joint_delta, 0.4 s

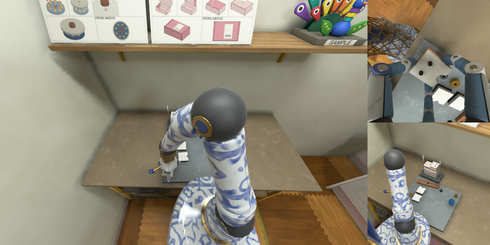R joints -36 20 11 137 3 21 37, 264 239 84, -4 8 -100, 99 10 -4, 62, tips 0 -36 146, 36 17 146, -36 20 147. Torso joints 575. Base. Camera 18 152 776, 66 1 -75, 1 -100 0

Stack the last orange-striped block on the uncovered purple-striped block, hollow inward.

R512489470455507557531485t500501500i491498498m509498498 B500500500
